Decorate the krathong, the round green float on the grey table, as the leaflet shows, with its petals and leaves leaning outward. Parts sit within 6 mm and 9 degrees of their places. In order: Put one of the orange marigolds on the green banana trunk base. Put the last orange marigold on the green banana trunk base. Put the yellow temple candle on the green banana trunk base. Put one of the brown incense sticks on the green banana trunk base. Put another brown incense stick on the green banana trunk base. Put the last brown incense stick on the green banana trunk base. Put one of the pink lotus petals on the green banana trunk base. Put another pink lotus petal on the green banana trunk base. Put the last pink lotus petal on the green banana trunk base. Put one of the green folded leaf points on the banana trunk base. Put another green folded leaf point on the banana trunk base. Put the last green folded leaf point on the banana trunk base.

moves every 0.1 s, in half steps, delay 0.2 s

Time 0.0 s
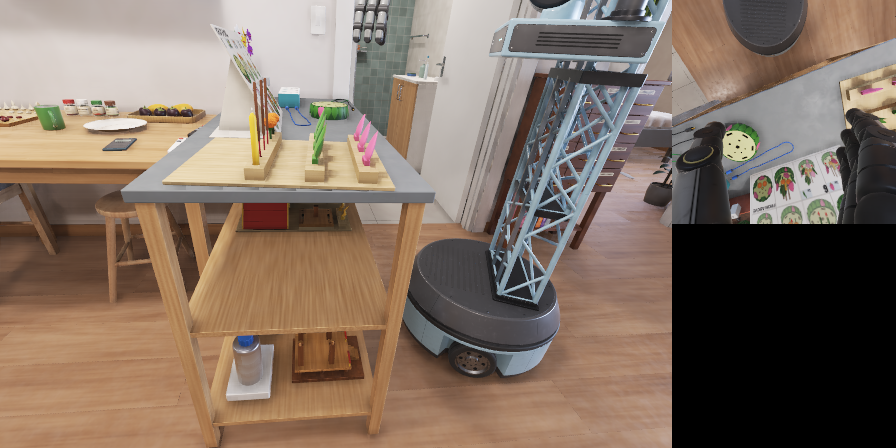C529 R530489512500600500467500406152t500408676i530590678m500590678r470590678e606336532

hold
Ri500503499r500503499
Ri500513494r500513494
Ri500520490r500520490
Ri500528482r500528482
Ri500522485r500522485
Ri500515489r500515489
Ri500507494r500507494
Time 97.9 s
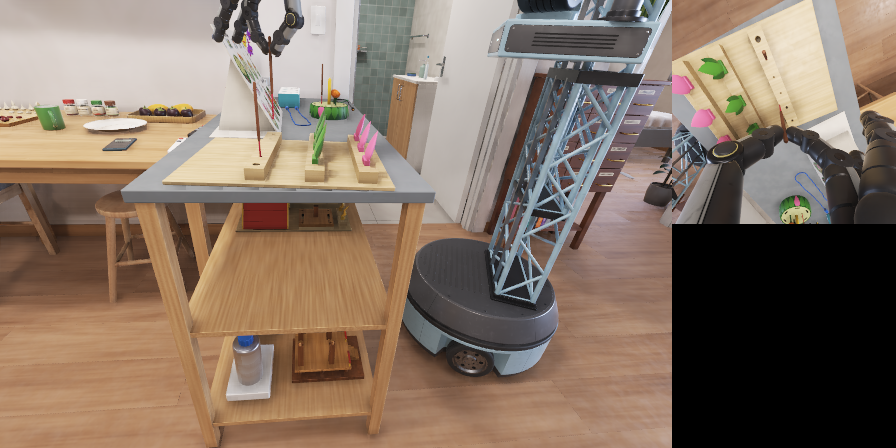C529 R468497437491600503408491537000t500488675i530604672m500511677r470604672e568369464

R525490635500466500500
R526492633500466500500
R525496635501466498500e511468580
R523500634499466497500e510474579
R525500632498466499500
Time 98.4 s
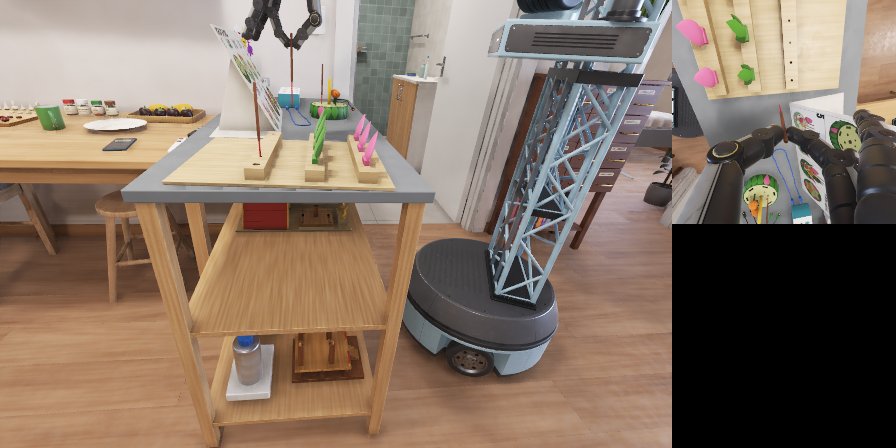C529 R475494470490600500401490506000t500488675i530598675m500511677r470598675e572356487

R525500635500466500500
R525500635500466500500
R525504632501468498500
R522504628501478498500
R524506622501488498500
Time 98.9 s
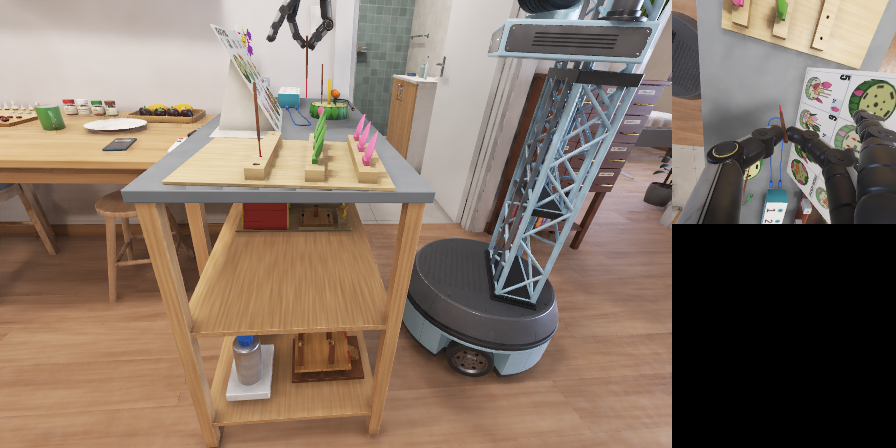C529 R482494504491600497403490476000t500488675i530598675m500511677r470598675e575350508

R522508621
R523510624
R523512627
R524514622
R521514605
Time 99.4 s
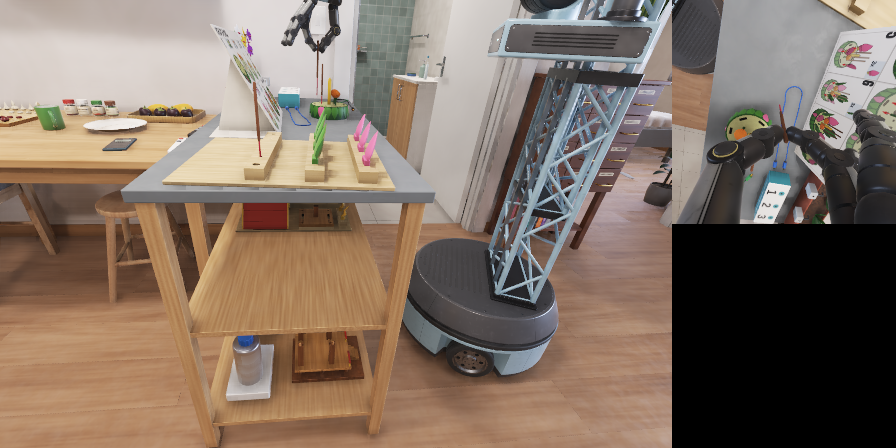C529 R489496536492600496407491465000t500488675i530598675m500511677r470598675e578349525

R515516582500500500500
R510520550
R507524526
R503520509
R501512503
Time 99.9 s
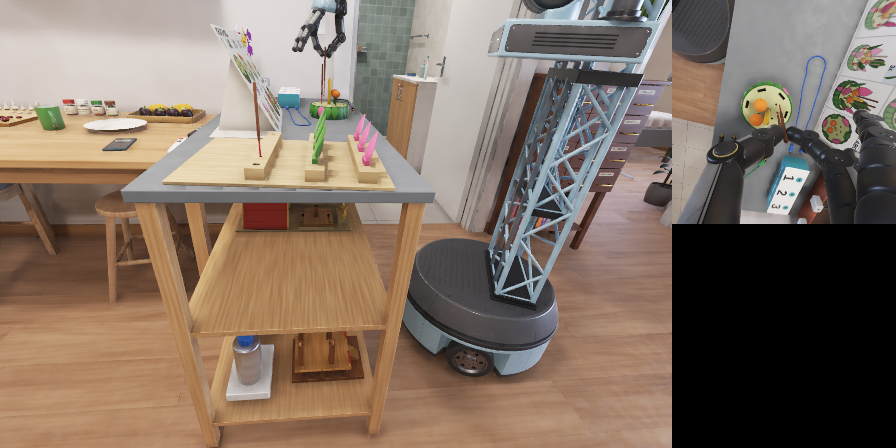C529 R494500560492600496407491465000t500488675i530598675m500511677r470598675e578351538

hold
R500502500e496502492
R500502500
hold
hold
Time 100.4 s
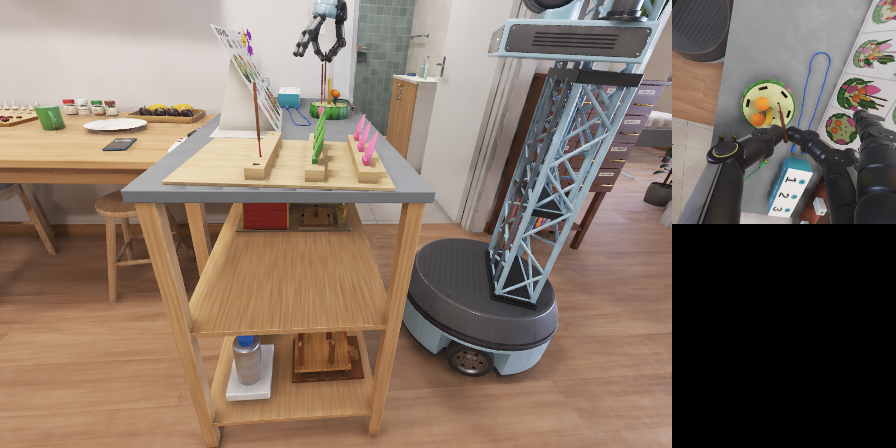C529 R494503561492600496407491465000t500488675i530598675m500511677r470598675e576352538

R500500500
hold
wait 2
R503506499
R503512499
R503512499
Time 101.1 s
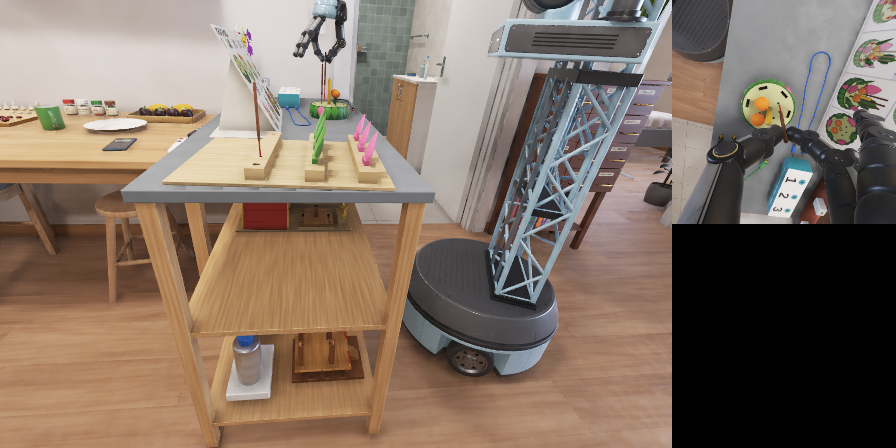C529 R494503561492600496407491465000t500488675i530598675m500511677r470598675e576353538

R500506500
R500502500
hold
hold
hold
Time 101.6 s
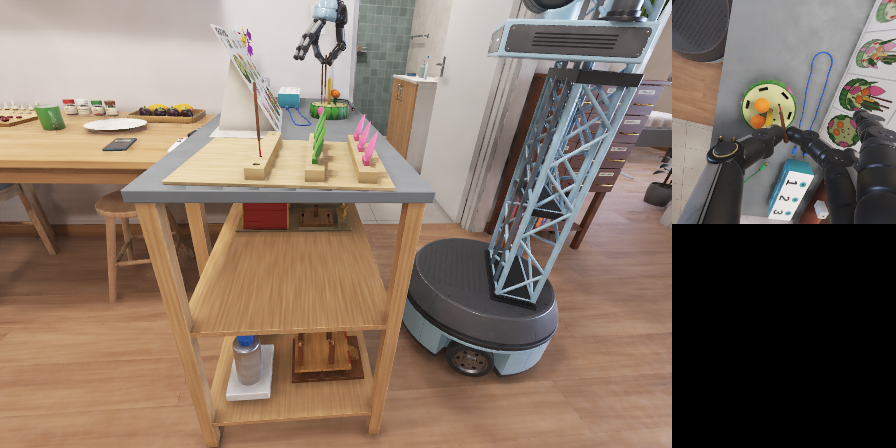C529 R494506561492600496407491465000t500488675i530598675m500511677r470598675e575353538

R500500500
hold
hold
R501500503
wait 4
R502502501
R502504501
R502508501
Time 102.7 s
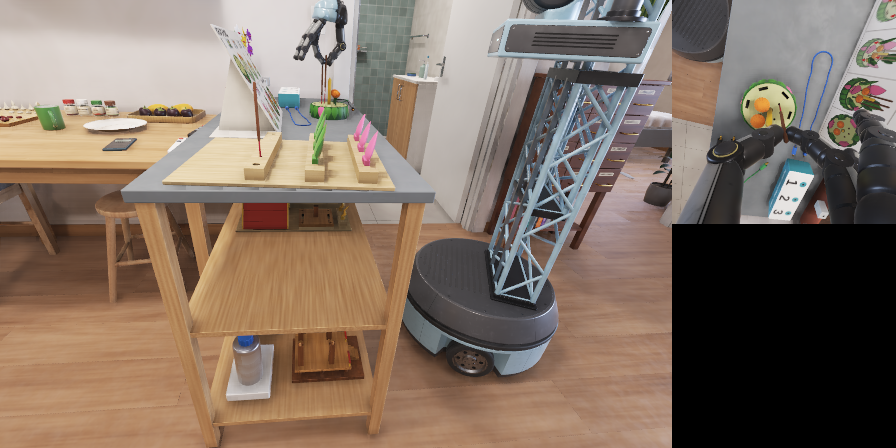C529 R494506561492600496407491465000t500488675i530598675m500511677r470598675e575353538

R502512501
R502516501
R500520500
R500520500
R500520500
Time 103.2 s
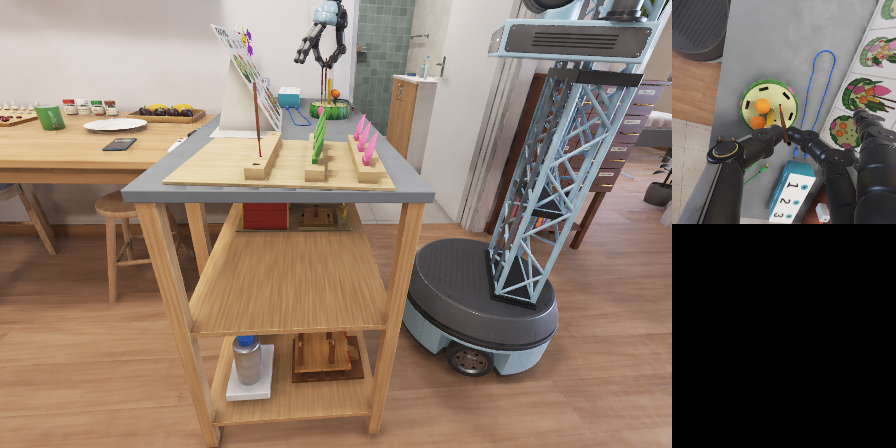C529 R495509561492600496407491465000t500488675i530598675m500511677r470598675e574354539

R500514500
R500508500
hold
hold
hold
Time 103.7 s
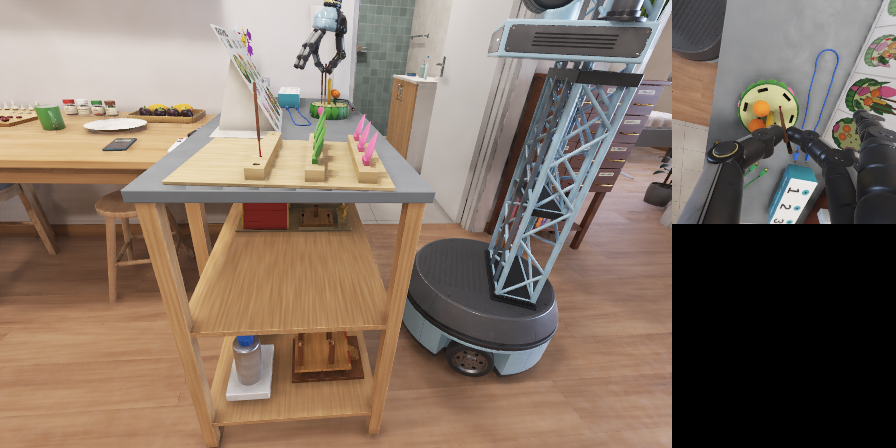C529 R495512561492600496407491465000t500488675i530598675m500511677r470598675e572356540

Rt500505498m500492497
Rt500501500m500499500
Rt500499500m500501500
hold
Rt500499499m500500499
Rt500499499m500501499
Rt500496500m500503500
Rt500496500m500503500
Rt500496500i500505497r500505497
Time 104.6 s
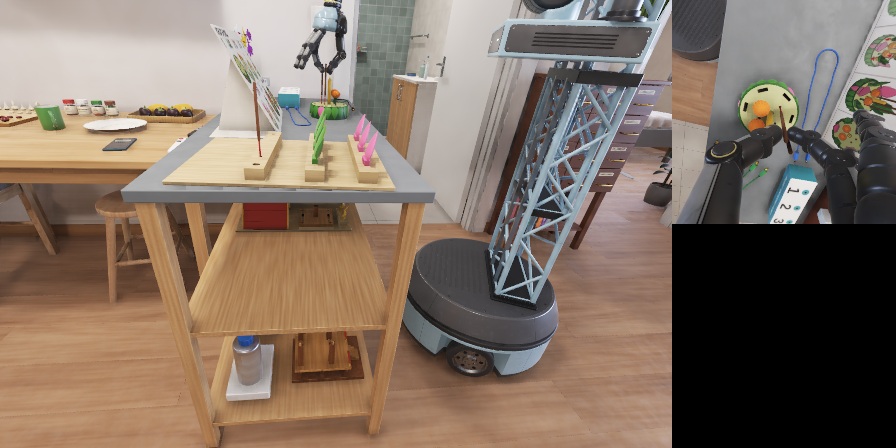C529 R495512561492600496407491465005t500486675i530598675m500514677r470598675e572357540

Rt500497500i500515491r500514491
R500494500i500520487r500519487
R500484500t500499501i500519487r500519487
R501466496i500512490m500501501r500513490
R499450487i500507494r500508494
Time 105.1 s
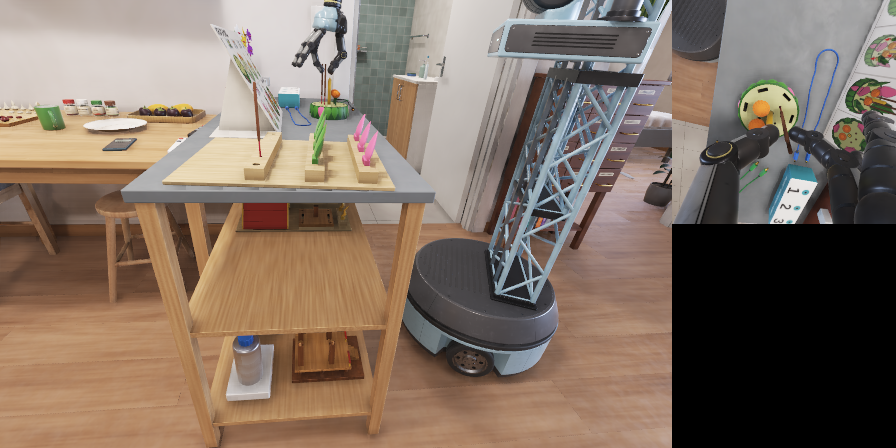C529 R495512561492600496407491465012t500481675i530610668m500517677r470609668e572356540

R494444462t500499500i500504496r500503497
R487452426r500505496
R479464395501500498500
R479476377i500501499
R478482372500502500500r500501499
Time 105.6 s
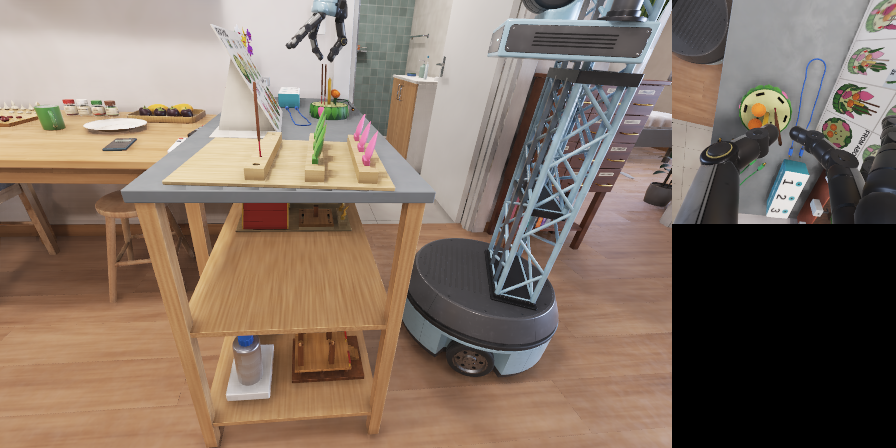C529 R493501554492600496407491465014t500480676i530623658m500518678r470622660e577351534

R476488371500502500500
R477492369500502500500
R477494366
R478496367500502500500
R479498370
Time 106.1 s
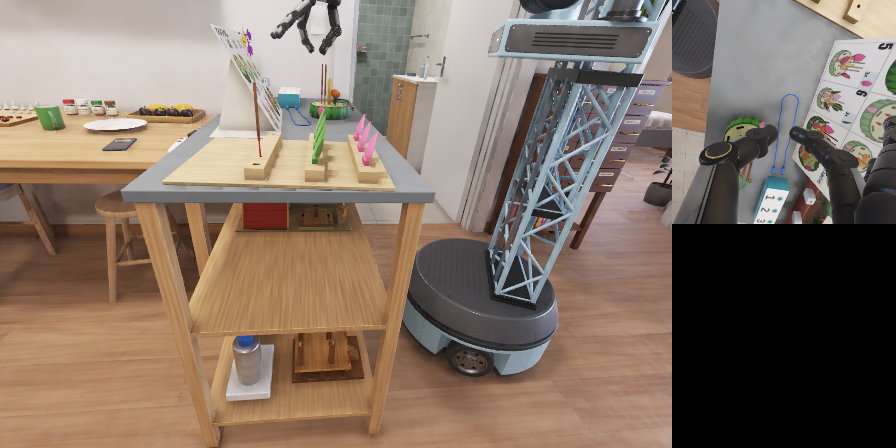C529 R487497522492600497406492467015t500480676i530624657m500518678r470625657e576349518

R476500371e485514432
R477500369499502502500
R477502369
R477504369500502500500
R477504369500502500500
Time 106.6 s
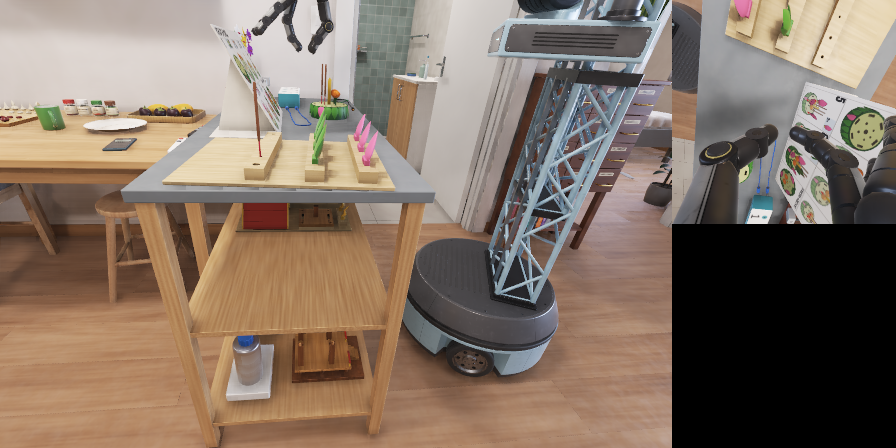C529 R481496492492600497406492468015t500480676i530624657m500518678r470625657e573353501

R478506367
R479506370499502502500
R478506372
R477508369499502502500
R480512368
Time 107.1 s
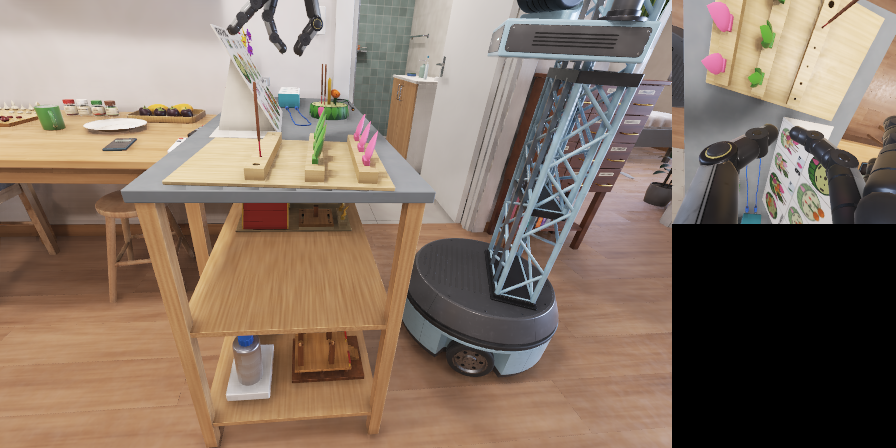C529 R474497455492600498405492470015t500480676i530624657m500518678r470625657e568360484

R478512372499502502500
R479514377
R482514391
R485514411
R489514435
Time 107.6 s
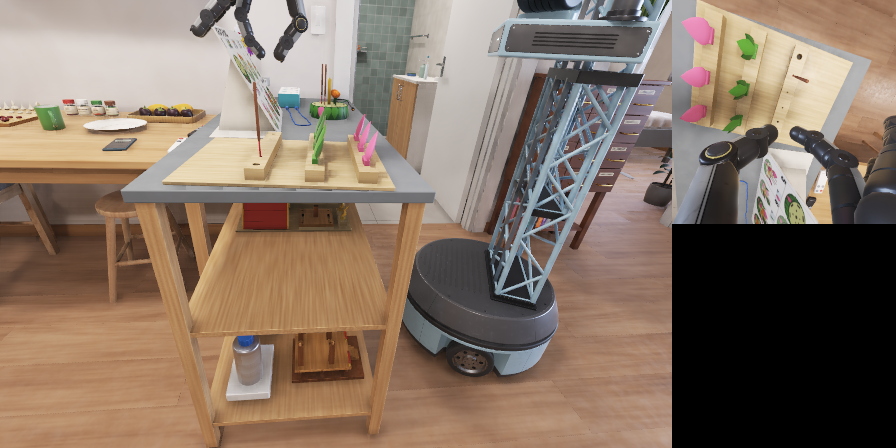C529 R467500422492600498404492472015t500480676i530624657m500518678r470625657e562373467

R491514456499500502500
R496514473
R498510489
R501508498
hold
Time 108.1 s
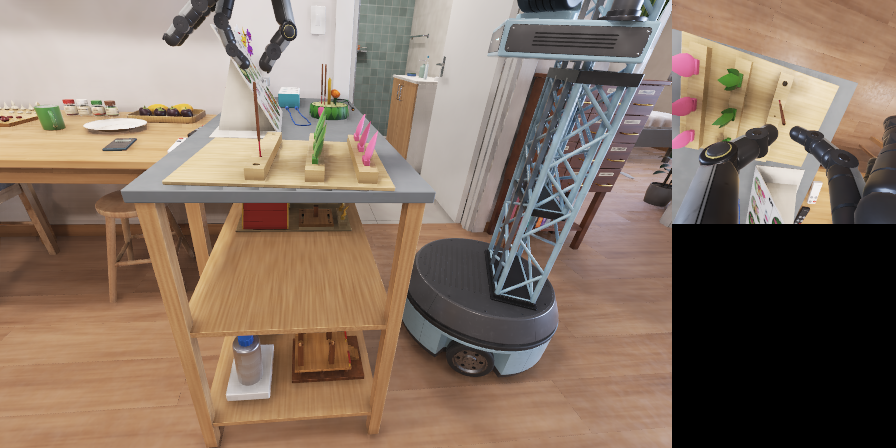C529 R464504406492600498404492472015t500480676i530624657m500518678r470625657e559383458

hold
R499500502
hold
hold
hold
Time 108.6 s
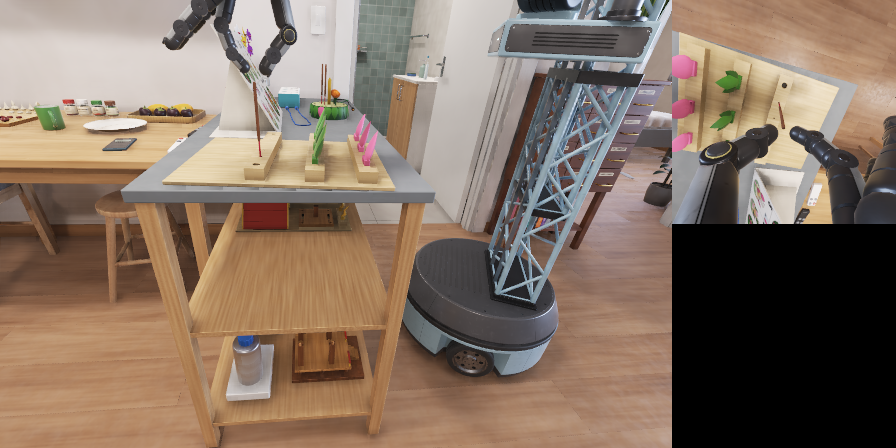C529 R464505405492600498404491472015t500480676i530624657m500518678r470625657e559383458

hold
R498508503
R497518505
R497530505
R498534503
R499536502
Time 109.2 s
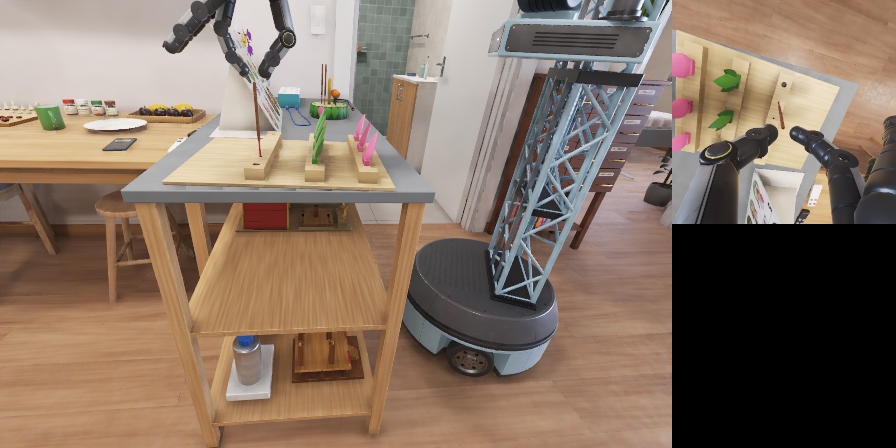C529 R463507406492600498404491472015t500480676i530624657m500518678r470625657e558384458

R500534500t500502500m500497500
R500524500t500505500m500494500
R500512500
Rt500505500m500494500
Rt500505500m500494500
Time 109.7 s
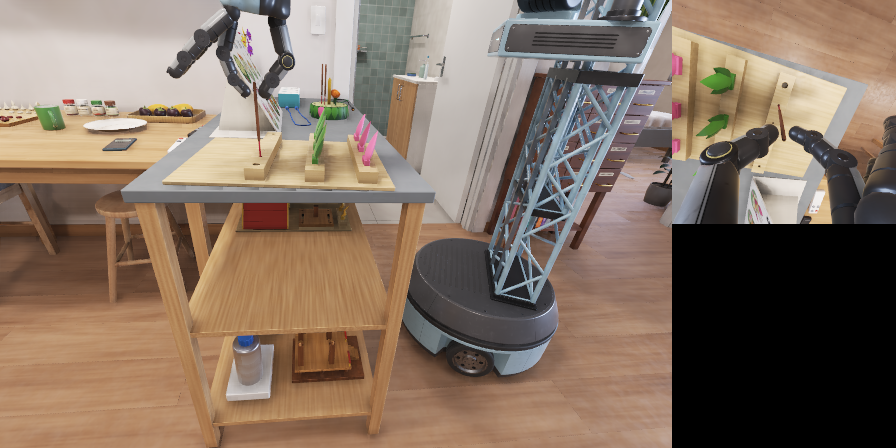C529 R463515406492600498404491472011t500481676i530624657m500516678r470625657e556389456

Rt500505500m500494500
R502500501t500503499i500499501m500493497r500499501
R502498501t500507496i500495504m500487493r500495505
R500490500t500511494i500493506m500482490r500493506
R500476500i500492506r500491507
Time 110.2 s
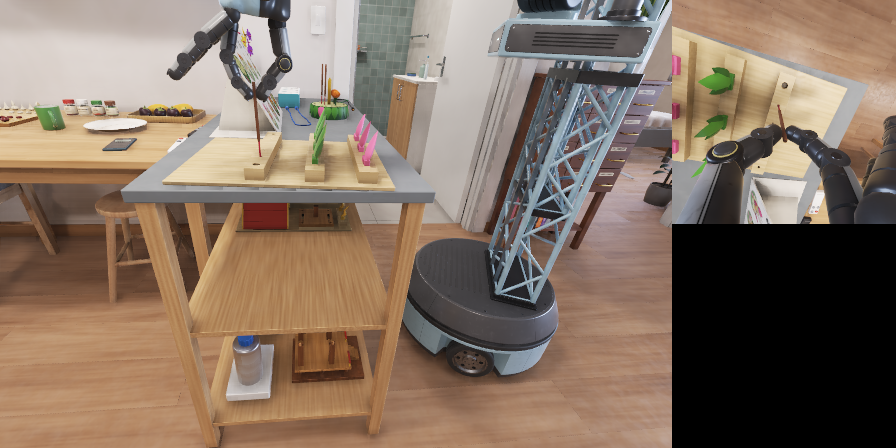C529 R463516406492600498404491472002t500486677i530624657m500511680r470625657e556389456

R500460500t500512495i500492506m500482492r500491507
R501450503i500492506r500494505e518476502
R504444515i500492505r500497502
R509444533500502500500i500492505
R513446567i500492505r500498501
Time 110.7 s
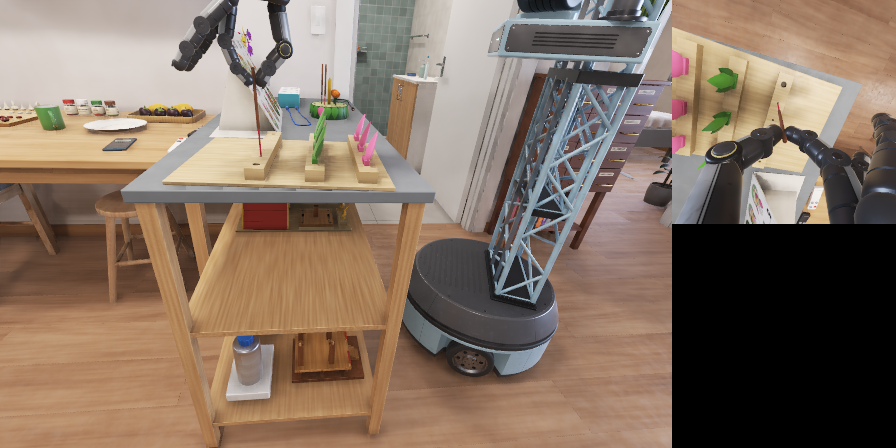C529 R463510406491600498404491472000t500486675i530615664m500510678r470611669e558385457

R519454597i500492505r500497502
R520464617500502500500i500492504r500496502
R518470628501504498500i500492504r500496502
R516478631501506498500i500493504
R513482632r500496502
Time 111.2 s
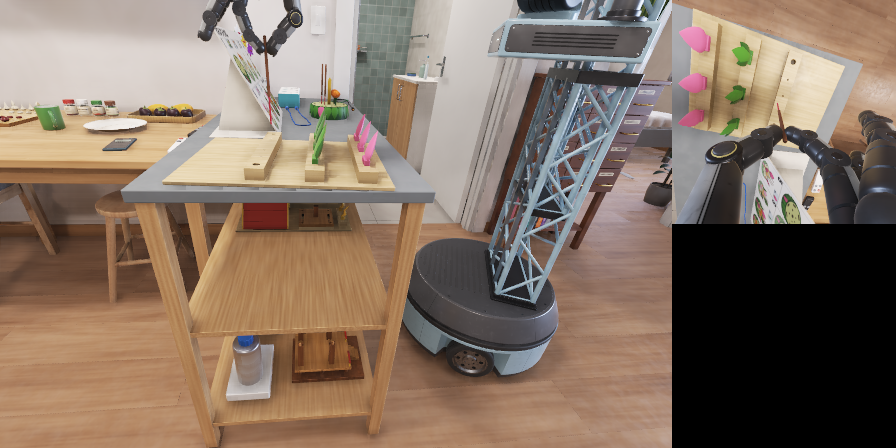C529 R466497421491600497404490473000t500486675i530603672m500510678r470607671e564370468

R510488632501504498500r500495502
R509490634501506498500
R507494633503506499500i500499500r500496502
R506496634503506499500r500495502
R505500633
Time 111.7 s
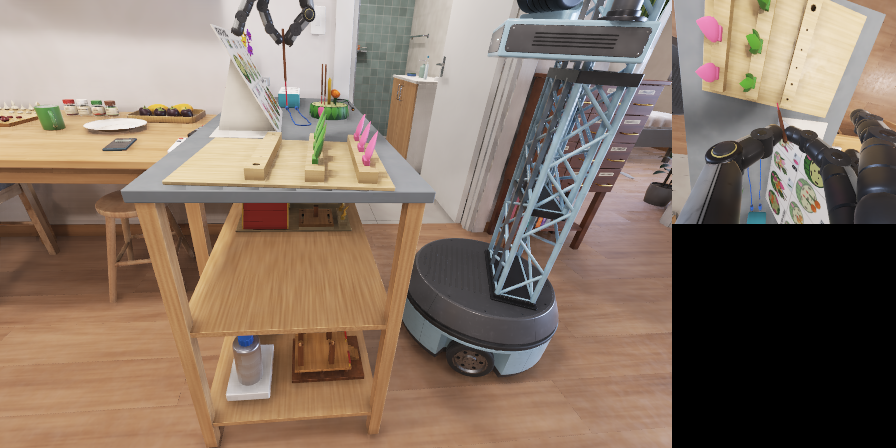C529 R471493458491600498403491477000t500486675i530595677m500510678r470599674e569359485

R503502635500504500500
R505504633500506500500
R505504633e501492549
R503508632501504498500e497498548
R503510632503506499500
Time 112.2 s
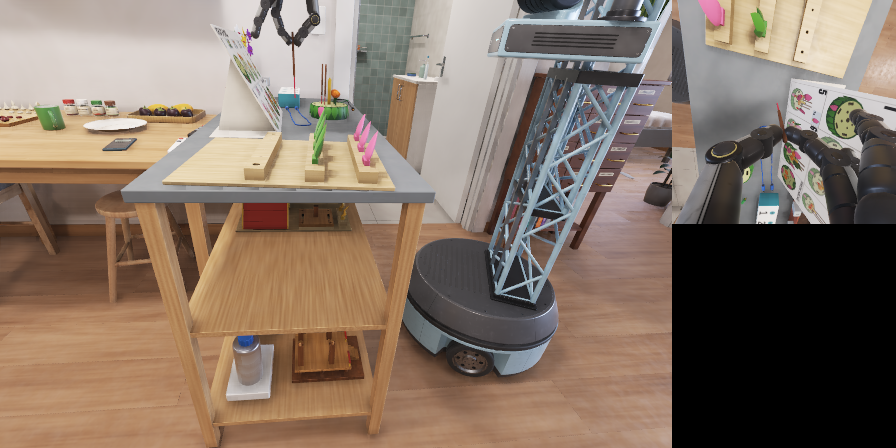C529 R473492492490600499402490481000t500486675i530594676m500510678r470594676e571354501

R506510634503506499500
R509510634
R510512632500504500500
R513514632500506500500
R518514630502506501500
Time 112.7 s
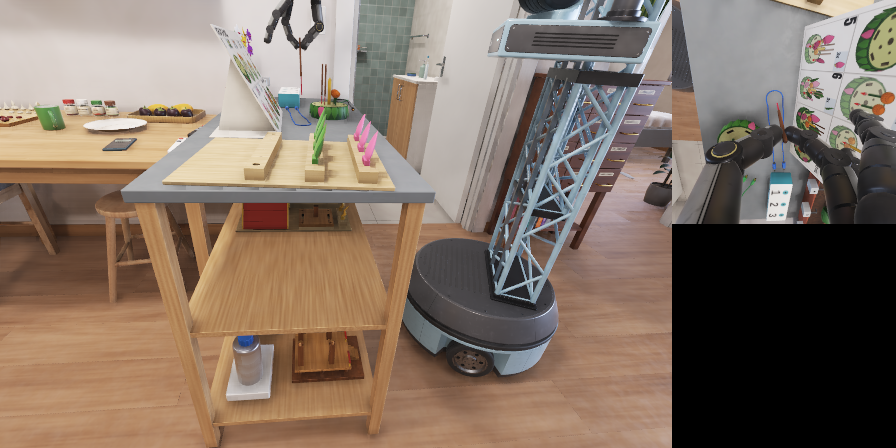C529 R475495526491600500402491485000t500486675i530594676m500510678r470594676e570354515

R527514629502506501500
R538514622
R548512612500504500500
R552508583
R551506556
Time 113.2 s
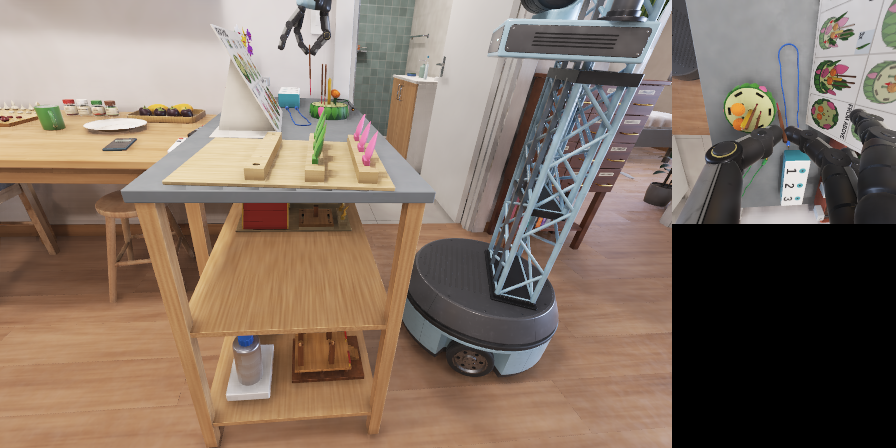C529 R480498556491600501401491489000t500486675i530594676m500510678r470594676e571355531

R540510527
R525516512
R511516502
R504512501
R501506498
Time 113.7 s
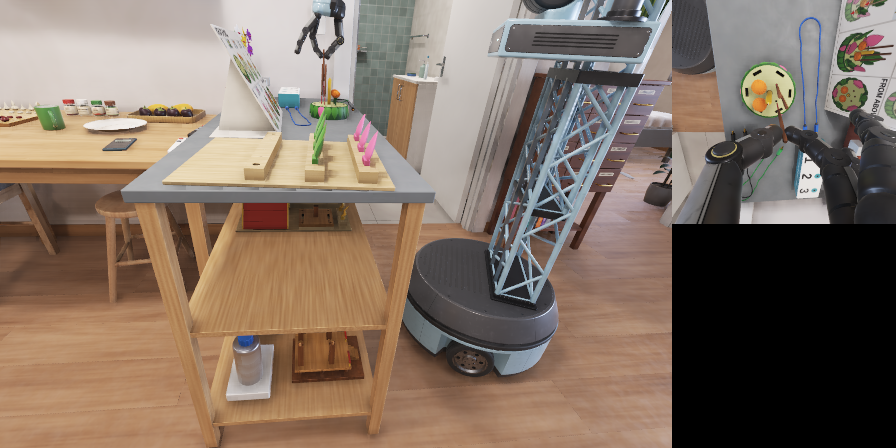C529 R492501572490600501401490490000t500486675i530594676m500510678r470594676e575353538

R500504500
hold
hold
hold
hold
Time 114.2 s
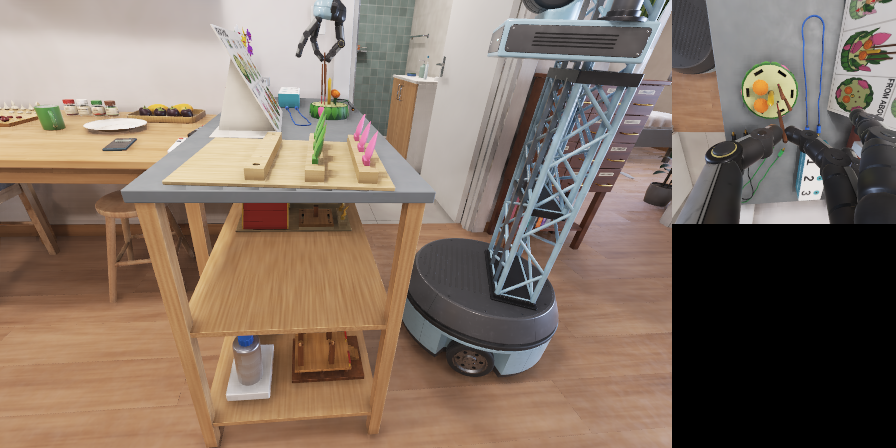C529 R493503572491600501401491490000t500486675i530594676m500510678r470594676e574354538

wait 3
R502506501501500503500
R503512499501500506500
R503512499
R501506498501500503500
R501504498
hold
hold
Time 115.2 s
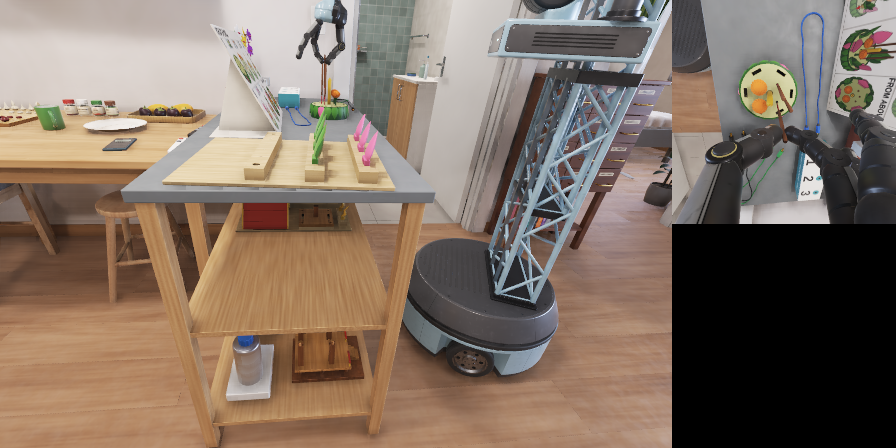C529 R493505572488599501401488490000t500486675i530594676m500510678r470594676e575354539

hold
R500500500
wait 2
R500502500
R500504500
R500508500
R500512500
R500516500
